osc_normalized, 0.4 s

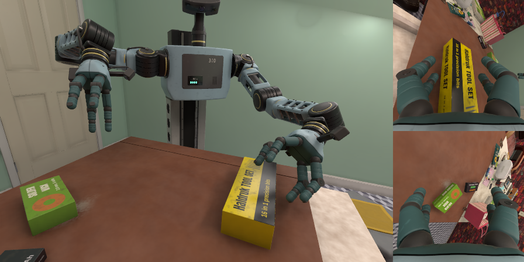R 451 -416 177, 61 -9 -79, 78 -11 61, 112, tips 19 -66 131, 19 66 131, -19 66 131, -19 -66 131. L 670 -69 77, 28 -87 -42, -54 -50 67, 81, tips 19 48 131, 19 -49 131, -19 -49 131, -19 49 131. Camera 914 -361 282, -88 37 -31, 38 93 2

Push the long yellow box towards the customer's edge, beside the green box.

[0.000, 0.000, 0.000, 0.000, 0.000, 0.000, -1.00, 0.000, 0.000, 0.000, 0.000, 0.000, 0.000, 0.000, 0.000, 0.000, 0.000, 0.000, 0.000, -0.169, -0.167, -0.049, 0.000, -0.006, -0.007, -0.45, 0.000, 0.000, 0.000, 0.000, 0.000, 0.000, 0.000, 0.000, 0.000, 0.000, 0.000, 0.000]
